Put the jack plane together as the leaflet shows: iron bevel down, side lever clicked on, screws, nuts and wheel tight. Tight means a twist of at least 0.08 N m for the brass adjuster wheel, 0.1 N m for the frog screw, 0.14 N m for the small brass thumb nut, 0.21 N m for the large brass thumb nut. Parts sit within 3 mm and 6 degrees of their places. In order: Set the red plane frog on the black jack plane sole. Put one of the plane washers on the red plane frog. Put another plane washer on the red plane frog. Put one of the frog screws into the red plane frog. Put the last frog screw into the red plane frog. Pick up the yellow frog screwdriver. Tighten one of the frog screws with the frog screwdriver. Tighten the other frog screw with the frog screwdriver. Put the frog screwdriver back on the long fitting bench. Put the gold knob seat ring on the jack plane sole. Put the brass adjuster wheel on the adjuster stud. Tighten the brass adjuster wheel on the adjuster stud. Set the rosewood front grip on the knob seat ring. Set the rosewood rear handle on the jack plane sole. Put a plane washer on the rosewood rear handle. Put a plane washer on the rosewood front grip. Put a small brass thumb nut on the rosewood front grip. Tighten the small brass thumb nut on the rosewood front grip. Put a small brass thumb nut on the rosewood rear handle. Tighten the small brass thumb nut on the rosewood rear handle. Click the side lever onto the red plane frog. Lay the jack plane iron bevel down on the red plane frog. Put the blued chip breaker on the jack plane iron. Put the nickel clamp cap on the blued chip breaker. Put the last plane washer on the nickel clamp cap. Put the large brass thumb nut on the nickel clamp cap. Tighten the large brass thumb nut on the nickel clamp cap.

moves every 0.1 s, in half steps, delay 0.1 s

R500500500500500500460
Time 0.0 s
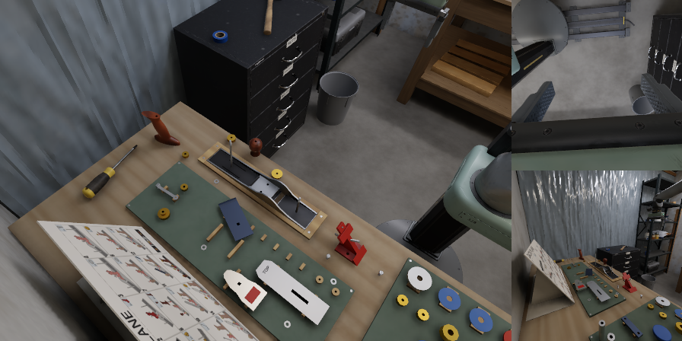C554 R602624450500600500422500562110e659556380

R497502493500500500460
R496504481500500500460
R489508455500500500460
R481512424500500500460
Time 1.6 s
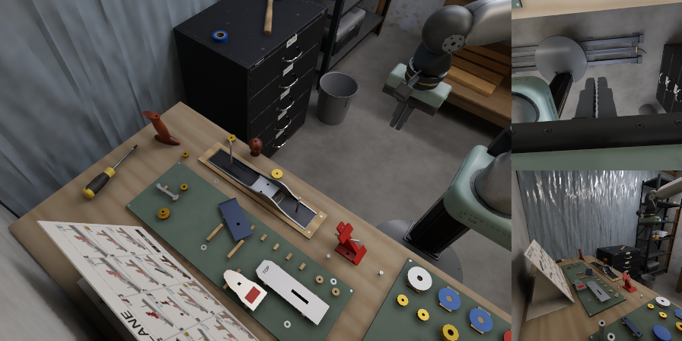C554 R584637379500600501422500562003e672555376

R475516398
R475516398
R473518398
R474518400
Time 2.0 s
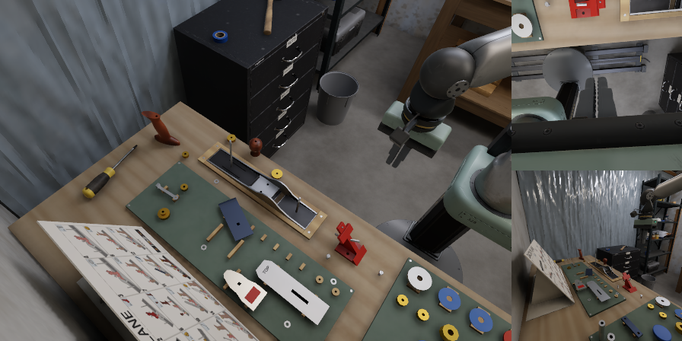C554 R578641356500600501422500562003e664555370

R480514422
R488508450
R494504478
hold
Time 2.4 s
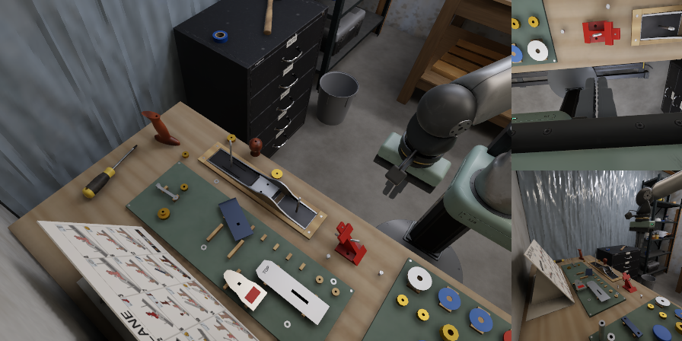C554 R574643341500600500422500562003e657557364

R500500498
hold
hold
B500498500
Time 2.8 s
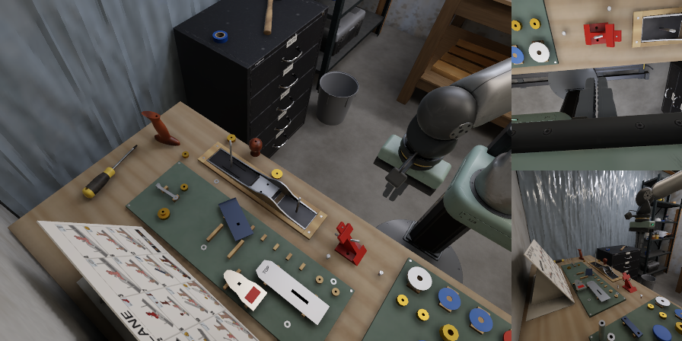C554 R574643341500600500422500562003e657557364

B500491500
B500482500
B500474500
B500466500
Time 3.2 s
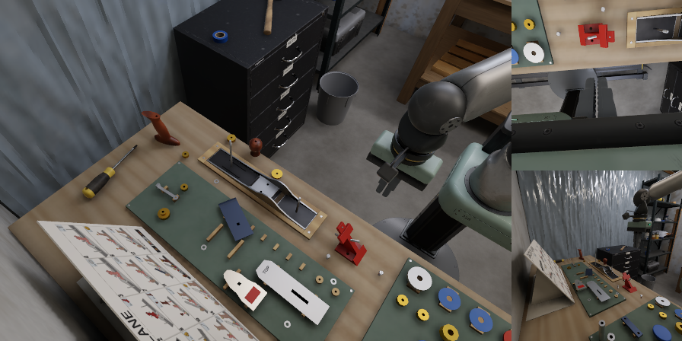C554 R570643344500600500422500562003e654557367

B500459500
R498500502 B500452500
B499446500
B499441500
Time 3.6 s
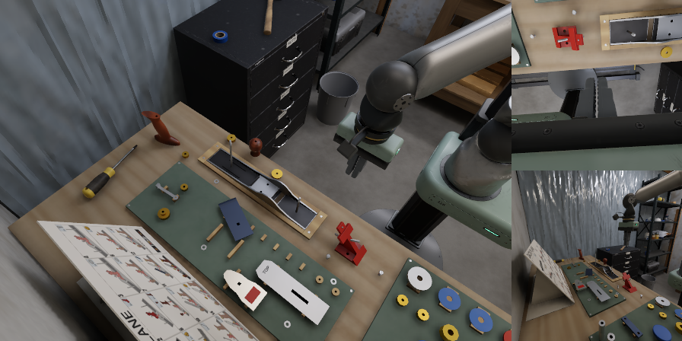C554 R555643356500600500422500562003e640557378

B500437500
B500435500
B500433500
B500432500
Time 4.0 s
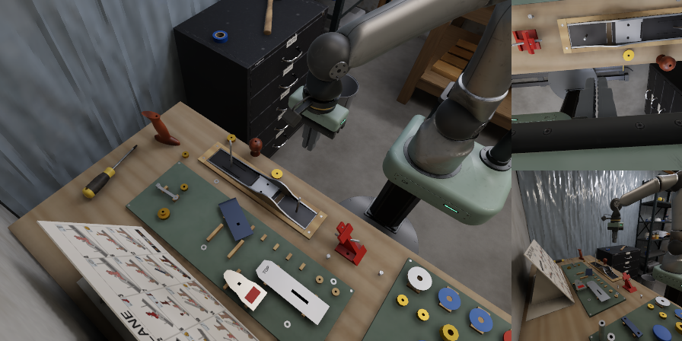C554 R532643374500600500422500562003e618557395

B500432500
B500434500
B499437500
B499440500
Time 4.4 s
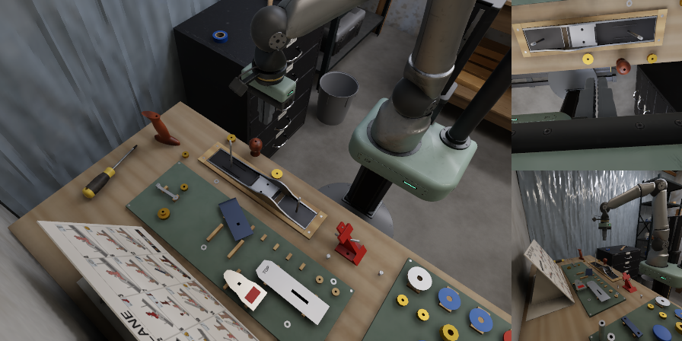C554 R509643393500600500422500562003e594557414

B500444500
B500450500
B500456500
B500463500
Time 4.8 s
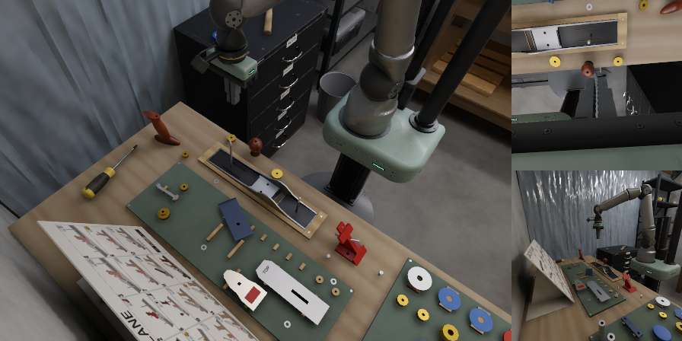C554 R490643408500600500422500562003e575557430

B500471500
B500480500
B500488500
hold
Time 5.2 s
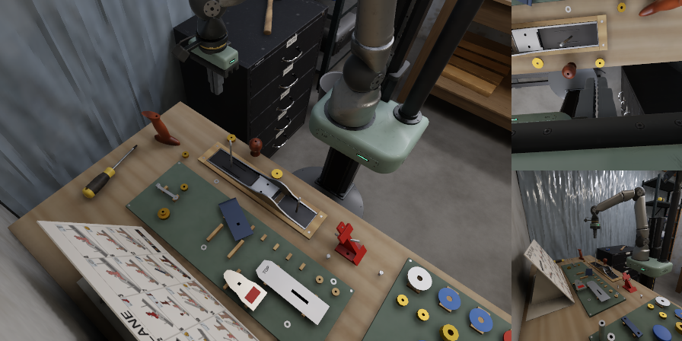C554 R481643415500600500422500562003e564557438

hold
R503500497
R506500481
R515500460
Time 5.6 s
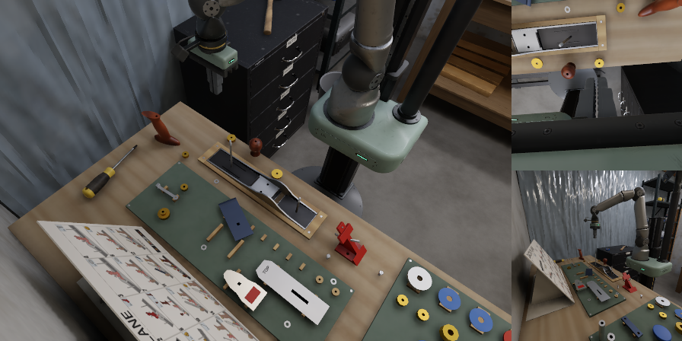C554 R481643415500600500422500562003e564557439

R527500432
R536500410
R538500400
R538500400
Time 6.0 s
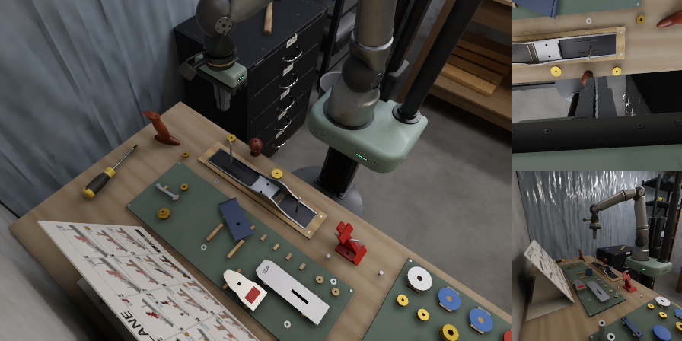C554 R487643398500600500422500562003e565557437

R538500402
R538500400
R538500400
R538500402
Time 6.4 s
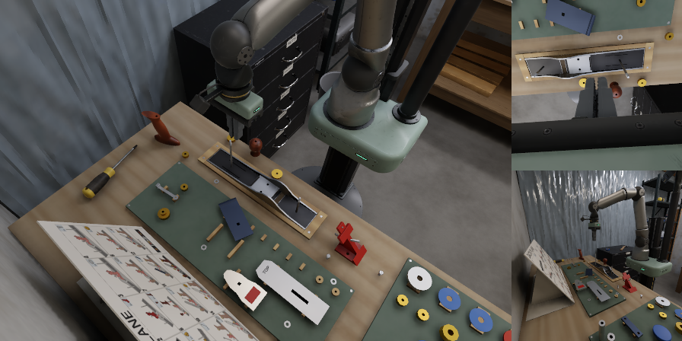C554 R496643376500600500422500562003e563558431

R538502402
R537502404
R529500424
R519500449
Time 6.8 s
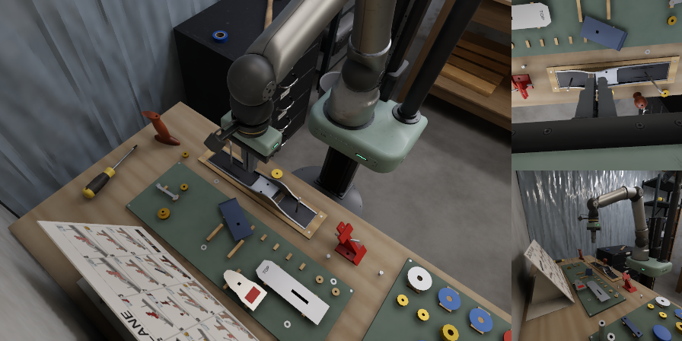C554 R504643354500600501422500562003e561560422

R509500475
R504500493
hold
hold
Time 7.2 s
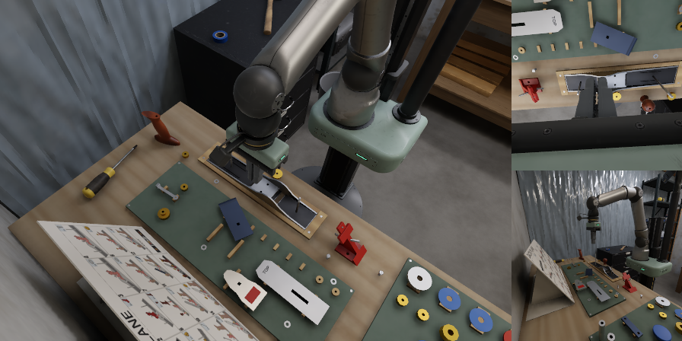C554 R506643350500600500422500562003e560562418

hold
hold
hold
R498500502
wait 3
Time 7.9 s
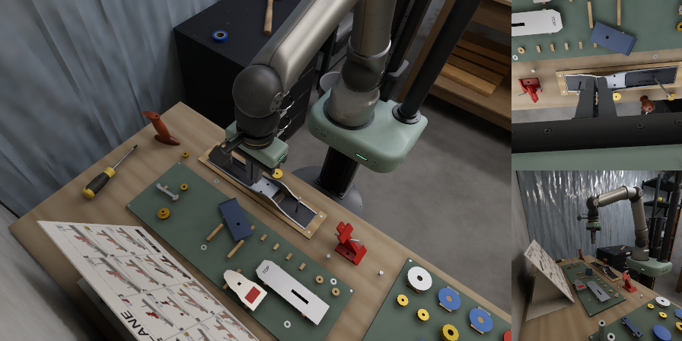C554 R505643350500600500422500562003e560562418

R515484497500510500533
R534476493500522500500
R558502488500540500500
R575540483500556500500
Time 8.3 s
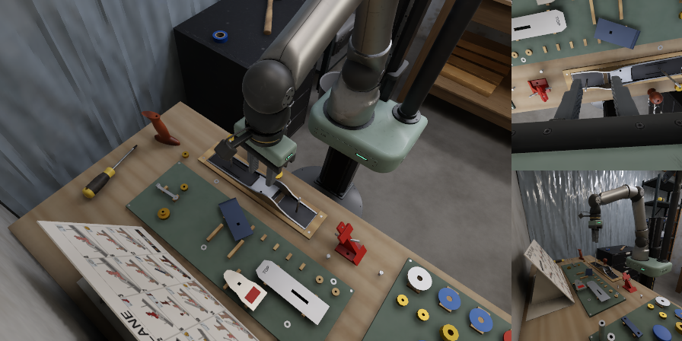C554 R510641349500600500430500572036e562561420

R582556481500562500500
R583558483500562500500
R583560483500562500500
R584558481500562500500
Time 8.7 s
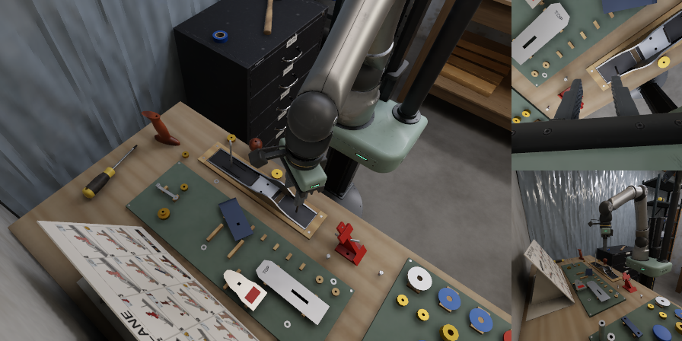C554 R529653345500600500470500596036e567560419

R584558481498562498500
R584560481498562498500
R583558483500562500500
R584558481500562500500
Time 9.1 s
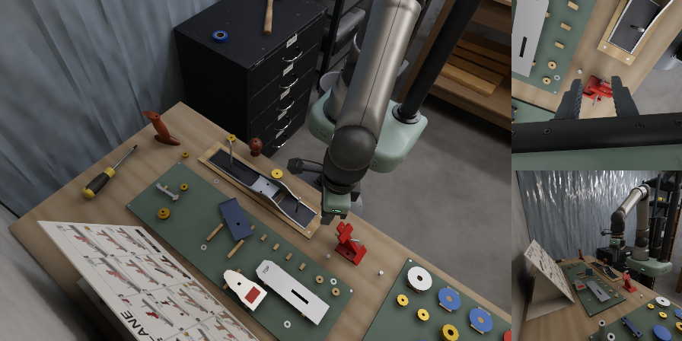C554 R548666340500600500518500598036e572561415

R581560483500564500500
R575562483500562500500
R552566489498540500500
R526568495498516500500
